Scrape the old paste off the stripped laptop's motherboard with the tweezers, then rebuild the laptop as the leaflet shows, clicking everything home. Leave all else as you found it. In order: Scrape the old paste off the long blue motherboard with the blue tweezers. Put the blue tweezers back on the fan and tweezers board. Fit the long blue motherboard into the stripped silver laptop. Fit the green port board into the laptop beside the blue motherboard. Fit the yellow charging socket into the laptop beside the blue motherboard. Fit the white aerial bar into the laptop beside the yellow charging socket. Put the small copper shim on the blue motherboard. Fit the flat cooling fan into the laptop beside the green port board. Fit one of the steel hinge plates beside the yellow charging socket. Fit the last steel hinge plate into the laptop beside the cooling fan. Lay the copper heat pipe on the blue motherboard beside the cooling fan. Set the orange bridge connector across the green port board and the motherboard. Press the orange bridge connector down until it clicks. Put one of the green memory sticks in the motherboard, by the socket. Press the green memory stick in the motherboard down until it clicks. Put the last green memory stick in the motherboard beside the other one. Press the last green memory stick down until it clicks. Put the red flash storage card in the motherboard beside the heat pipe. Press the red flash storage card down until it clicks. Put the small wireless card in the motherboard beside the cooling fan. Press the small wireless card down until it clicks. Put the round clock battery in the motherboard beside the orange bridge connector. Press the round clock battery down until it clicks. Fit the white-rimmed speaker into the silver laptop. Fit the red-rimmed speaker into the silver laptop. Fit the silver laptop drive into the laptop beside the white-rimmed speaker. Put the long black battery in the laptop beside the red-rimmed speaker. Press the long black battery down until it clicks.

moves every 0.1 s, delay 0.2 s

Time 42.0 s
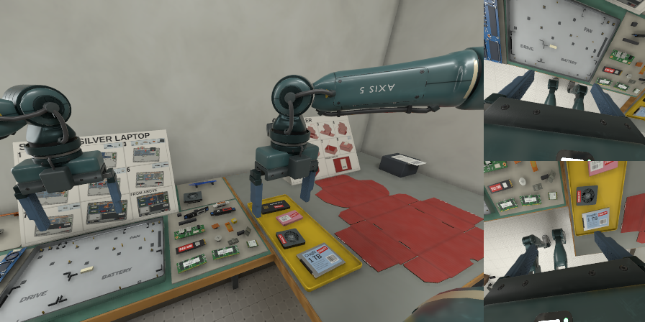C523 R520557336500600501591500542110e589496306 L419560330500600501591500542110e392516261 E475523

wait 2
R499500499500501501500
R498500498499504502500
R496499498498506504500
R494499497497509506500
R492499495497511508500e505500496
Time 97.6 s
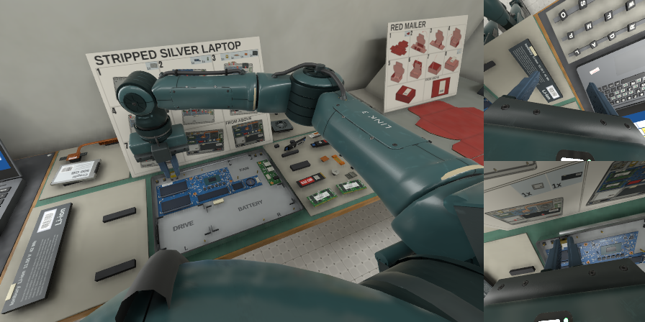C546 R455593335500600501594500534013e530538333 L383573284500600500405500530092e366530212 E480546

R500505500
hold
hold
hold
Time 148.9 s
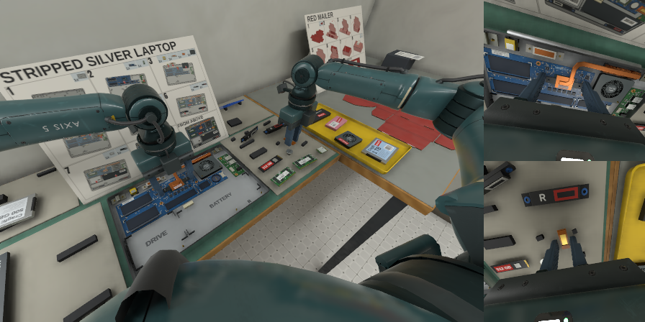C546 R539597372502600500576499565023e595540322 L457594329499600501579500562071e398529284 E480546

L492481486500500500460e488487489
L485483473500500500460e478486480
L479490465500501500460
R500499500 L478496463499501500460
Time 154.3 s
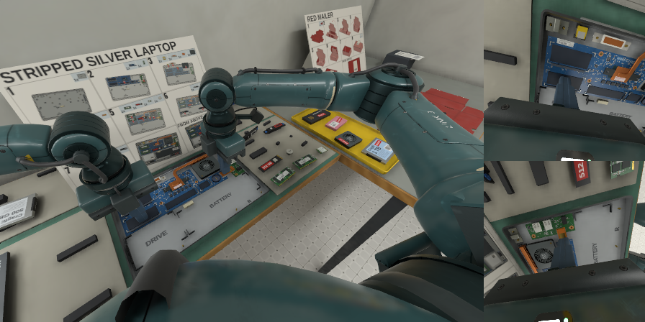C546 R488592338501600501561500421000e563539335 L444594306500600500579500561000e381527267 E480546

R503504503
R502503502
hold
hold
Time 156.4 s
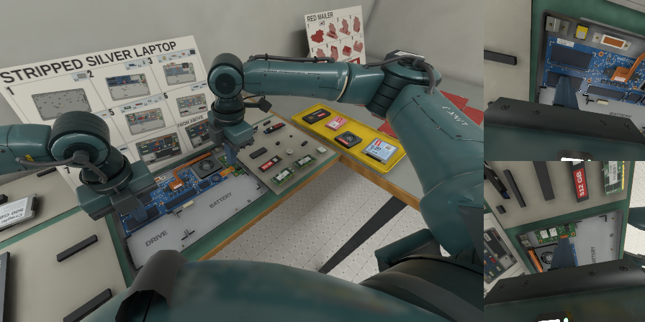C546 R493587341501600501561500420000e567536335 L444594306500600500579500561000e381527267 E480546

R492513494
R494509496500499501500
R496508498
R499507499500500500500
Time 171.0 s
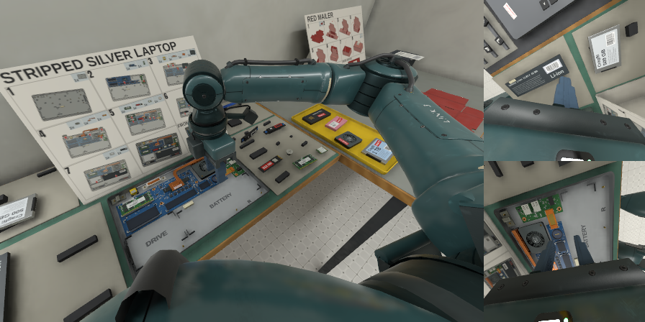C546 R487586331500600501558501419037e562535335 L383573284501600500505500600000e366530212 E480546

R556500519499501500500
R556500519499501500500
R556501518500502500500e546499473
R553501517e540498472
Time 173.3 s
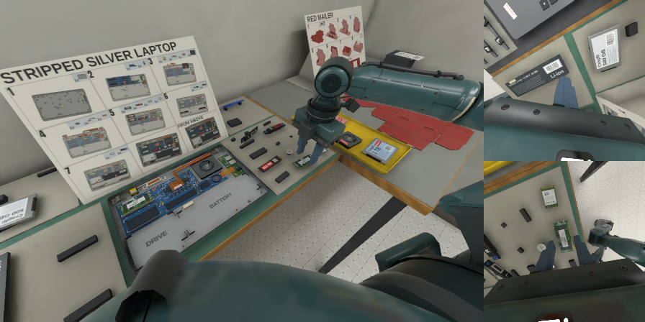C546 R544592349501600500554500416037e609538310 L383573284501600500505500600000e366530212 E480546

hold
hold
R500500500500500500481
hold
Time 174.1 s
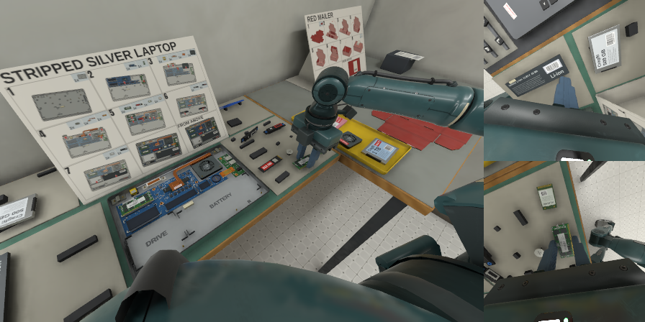C546 R544596349501600500553500416029e609539310 L383573284501600500505500600000e366530212 E480546

R497481498
R482479492
R466482485500499500500
R453489480500498500500e473495526
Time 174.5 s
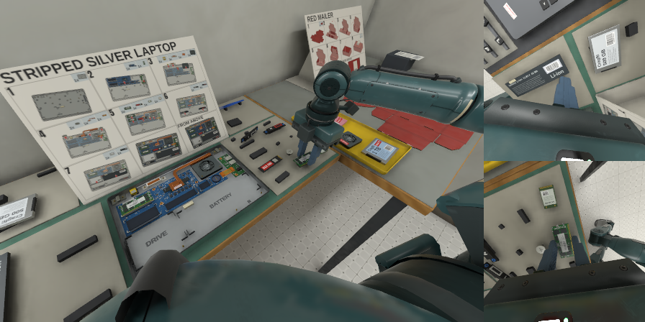C546 R544592348501600500553500415029e608538311 L383573284501600500505500600000e366530212 E480546

R446496477e465496530
R443500475500499500500e458499531
R443501475499498500500e453500530
R443499475e449499525
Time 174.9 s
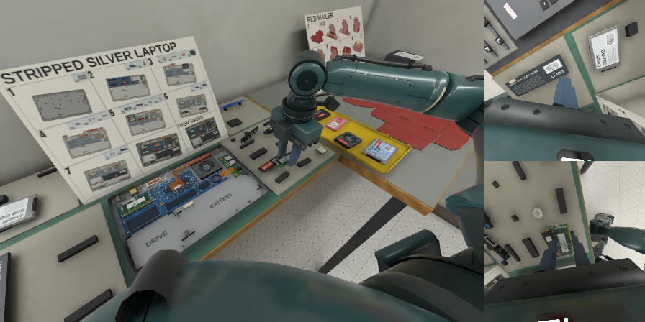C546 R525587341501600501555500416029e597536321 L383573284501600500505500600000e366530212 E480546

R444500475500499501500e446500522
R444500475500498501500e443499517
R444500476e442499513
R444500476500499500500e439499508
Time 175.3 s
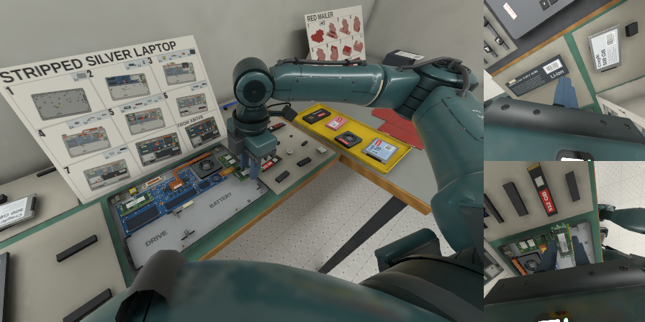C546 R501586330501600500557500418029e575535332 L383573284501600500505500600000e366530212 E480546

R443500476500498500500e439497503
R443500475e440500498
R444500476500498501500e442501493
R446500477e444499488
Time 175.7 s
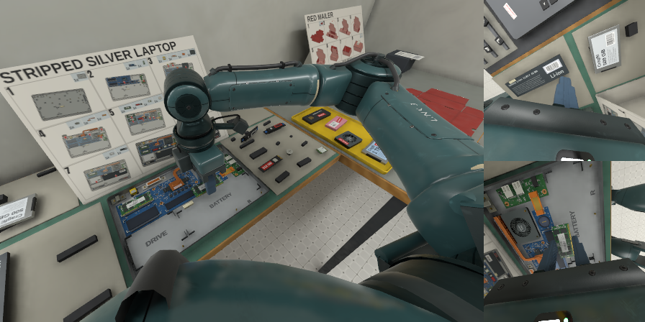C546 R476586320501600500559499419029e549535336 L383573284501600500505500600000e366530212 E480546

R449501478501499501500
R458505482501499501500
R469509487
R484512494
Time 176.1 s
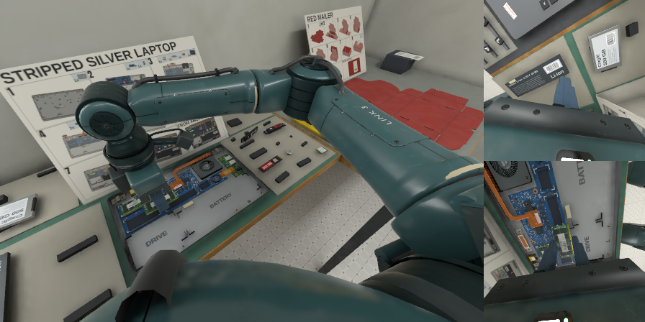C546 R453587310501600501560500420029e524535332 L383573284501600500505500600000e366530212 E480546

R494512498
R500508500
R501503500500499500500
hold
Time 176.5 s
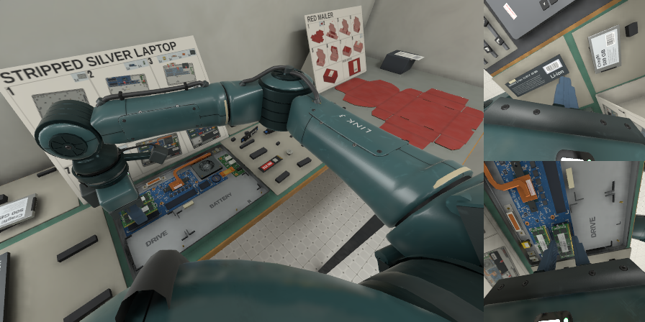C546 R444591306500600501561501420029e516537328 L383573284501600500505500600000e366530212 E480546

hold
hold
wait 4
R499501501
R499502500
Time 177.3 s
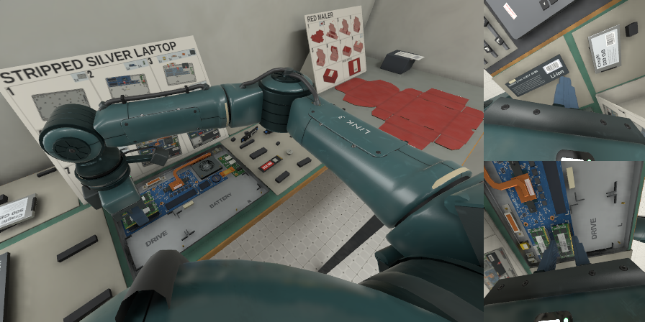C546 R445592306500600501561501421029e516538328 L383573284501600500505500600000e366530212 E480546

R500504500
R500506500
R500506500
R500505499
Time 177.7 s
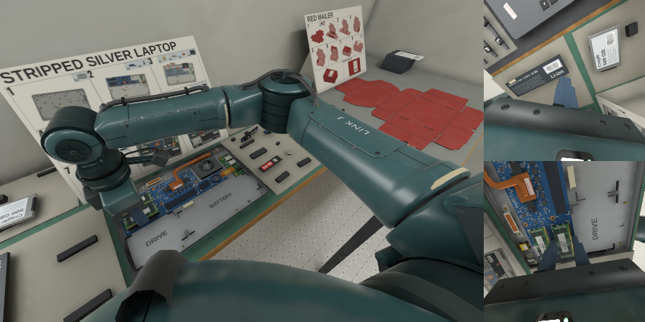C546 R444593306500600501561501421029e516538328 L383573284501600500505500600000e366530212 E480546

hold
R500502500
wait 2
R500501500
R500500500500500500510
R500500500500500500504
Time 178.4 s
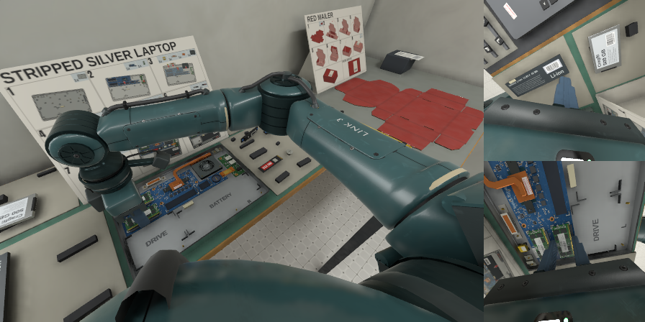C546 R444594306500600501561500421029e516539328 L383573284501600500505500600000e366530212 E480546

hold
R500497500
R500494500500500500467
R500495500
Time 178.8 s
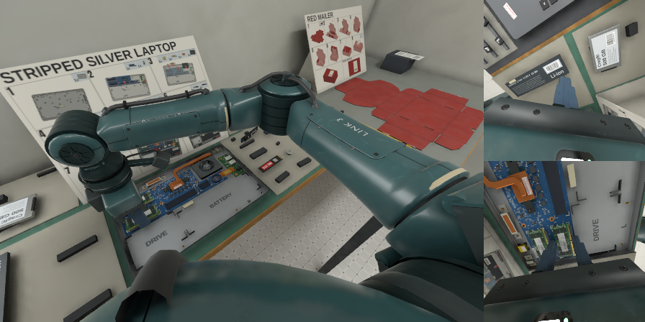C546 R444594306500600501561500421033e516539328 L383573284501600500505500600000e366530212 E480546

hold
hold
hold
hold
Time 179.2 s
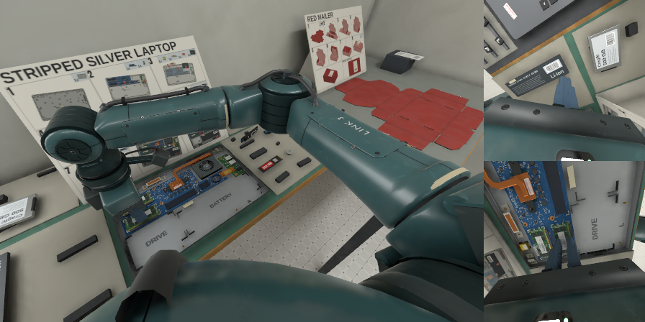C546 R444593306500600501561500421006e516538328 L383573284501600500505500600000e366530212 E480546

hold
R500503500
R500506500
R500505501
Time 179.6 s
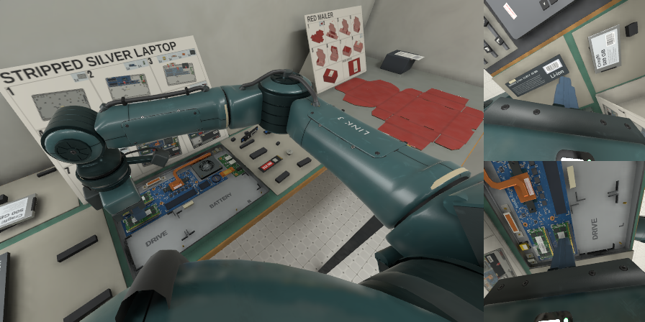C546 R444593306500600501561500421000e516538328 L383573284501600500505500600000e366530212 E480546

hold
R500502501500501500500
hold
hold
R500506500
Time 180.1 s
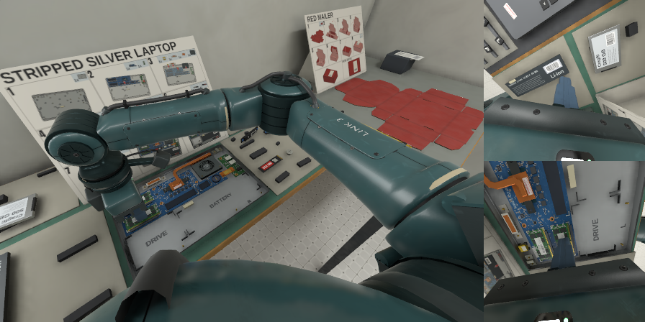C546 R444594306500600501561500421000e516539328 L383573284501600500505500600000e366530212 E480546

R500511500
R500515500
R500518501
hold
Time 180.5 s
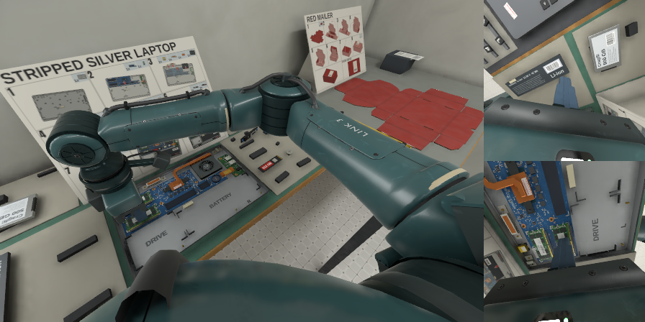C546 R444594306500600501561501421000e516539328 L383573284500600500505500600000e366530212 E480546

R500518501
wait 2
R500508501e500501500
R501497501e502495501
R508484505e508488505
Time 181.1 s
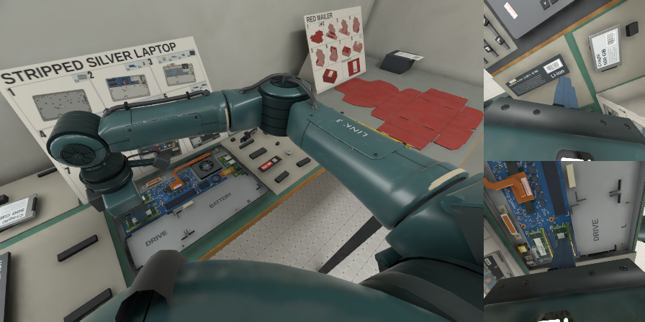C546 R444594307500600501561501421000e516540329 L383573284500600500505500600000e366530212 E480546

R518473510500499501529
R534479519
R548492526500499500500
R555500530500499499500
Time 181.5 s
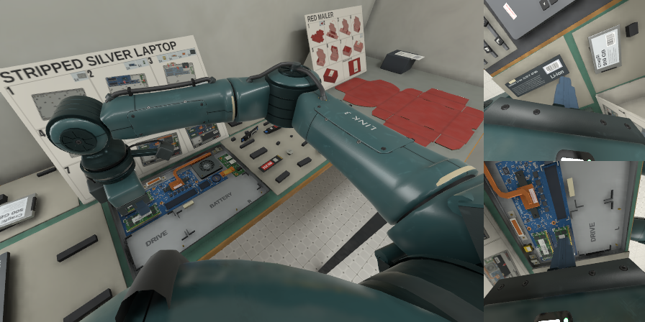C546 R448588308500600501561501421003e520535330 L383573284501600500505500600000e366530212 E480546

R557501530500499499500
R556501530500499499500
R556500530500498500500e560500500
R556500530e560499495
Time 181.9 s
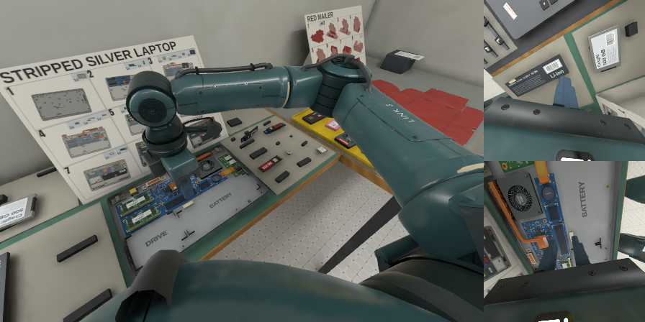C546 R470586320500600501562501422029e544535336 L383573284501600500505500600000e366530212 E480546

R556500530500499499500e556497490
R554501529500499499500
R550500527
R543500523500499499500
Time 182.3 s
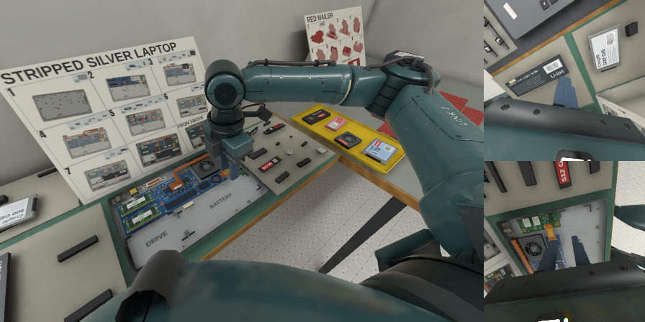C546 R495587333500600501564501423029e570536334 L383573284501600500505500600000e366530212 E480546

R534501518
R521505512
R510508506500500500500
R503506502
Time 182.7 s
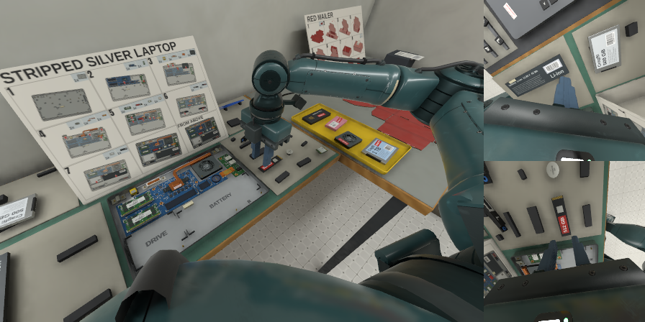C546 R513587343501600501565500424029e587536327 L383573284501600500505500600000e366530212 E480546

hold
hold
hold
R500500500
hold
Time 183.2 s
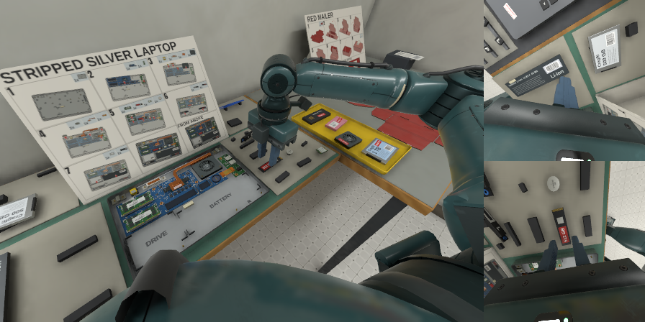C546 R516589344501600501565500424029e589537326 L383573284501600500505500600000e366530212 E480546

hold
R500508500
R500516500
R501518500
R501513500
R500507500
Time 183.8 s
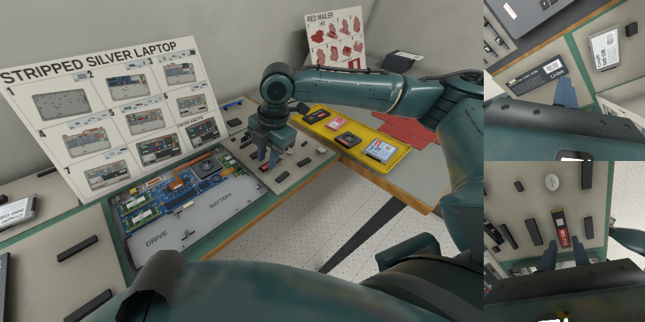C546 R516593344501600501565500424029e589538326 L383573284501600500505500600000e366530212 E480546

hold
hold
R500500500500500500481
hold
